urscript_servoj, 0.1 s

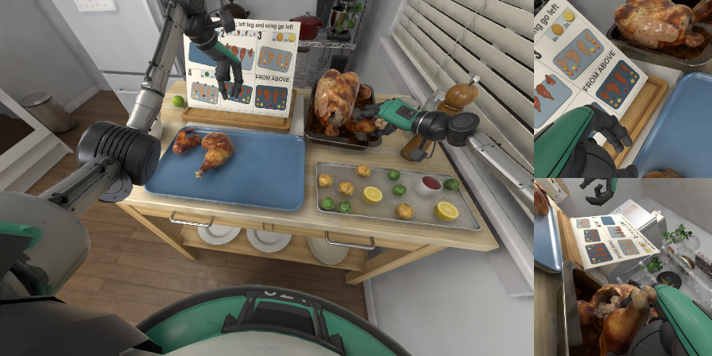R joints 43 51 -41 81 111 -33 -72, 629 -229 103, 54 26 -80, 43 73 52, 41, tips 15 17 124, 25 77 126, 6 68 125, -10 41 61, -21 40 55. L joints 64 16 -18 66 37 -100 -11, 614 205 184, -23 6 -97, -87 44 23, 22, tips 15 -28 124, 23 -65 125, 6 -66 125, -10 -40 66, -21 -39 60. Torso joints 332. Base. Head 9 50. Camera 96 11 480, 59 10 -80, 15 -99 -1
servoj([0.7418, 0.8880, -0.7098, 1.4210, 1.9298, -0.5744, -1.2519]) # right
rq_move(147) # right
set_thumb([0.015, 0.017, 0.124]) # right
set_index([0.025, 0.077, 0.126]) # right
set_middle([0.006, 0.068, 0.125]) # right
set_ring([-0.010, 0.041, 0.061]) # right
set_little([-0.021, 0.040, 0.055]) # right
servoj([1.1191, 0.2871, -0.3210, 1.1488, 0.6543, -1.7447, -0.1947]) # left
rq_move(196) # left
set_thumb([0.015, -0.028, 0.124]) # left
set_index([0.023, -0.065, 0.125]) # left
set_middle([0.006, -0.066, 0.125]) # left
set_ring([-0.010, -0.040, 0.066]) # left
set_little([-0.021, -0.039, 0.060]) # left
set_torso([0.332])
set_base([0.000, 0.000, 0.0000])
set_head([0.1501, 0.8805])

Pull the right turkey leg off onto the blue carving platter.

servoj([0.7286, 0.9575, -0.7012, 1.5157, 1.9214, -0.5686, -1.1844]) # right
rq_move(187) # right
set_thumb([0.016, 0.041, 0.119]) # right
set_index([0.022, 0.062, 0.123]) # right
set_middle([0.006, 0.063, 0.123]) # right
set_ring([-0.010, 0.042, 0.061]) # right
set_little([-0.021, 0.041, 0.054]) # right
servoj([1.1179, 0.2878, -0.3209, 1.1511, 0.6542, -1.7448, -0.1945]) # left
rq_move(195) # left
set_middle([0.007, -0.066, 0.125]) # left
set_little([-0.021, -0.039, 0.059]) # left
set_base([0.000, 0.000, 0.0001])
